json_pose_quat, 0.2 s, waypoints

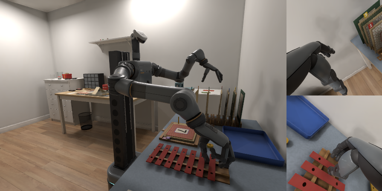R 654 -556 37, -1 0 -100, 100 1 -1, 26, tips 17 25 123, 25 68 125, 6 68 124, -13 40 67. L 599 154 233, 0 0 -100, -100 0 0, 96, tips 17 13 122, 29 -106 123, 6 -107 125, -18 -107 121. Base. Camera 655 -1051 348, -46 87 -19, 89 46 -3
{"right": {"position": [0.654, -0.556, 0.037], "rotation": [0.002, -0.702, -0.712, 0.003], "gripper": 0.026, "thumb": [0.017, 0.025, 0.123], "index": [0.025, 0.068, 0.125], "middle": [0.006, 0.068, 0.124], "ring": [-0.013, 0.040, 0.067]}, "left": {"position": [0.599, 0.154, 0.233], "rotation": [0.000, 0.707, -0.707, 0.000], "gripper": 0.096, "thumb": [0.017, 0.013, 0.122], "index": [0.029, -0.106, 0.123], "middle": [0.006, -0.107, 0.125], "ring": [-0.018, -0.107, 0.121]}, "base": [0.000, 0.000, 0.000]}

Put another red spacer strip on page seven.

{"right": {"position": [0.659, -0.556, 0.027], "rotation": [0.005, -0.703, -0.711, -0.001], "gripper": 0.027, "index": [0.026, 0.069, 0.124], "ring": [-0.013, 0.040, 0.066]}, "left": {"position": [0.598, 0.154, 0.233]}, "base": [0.000, 0.000, 0.001]}
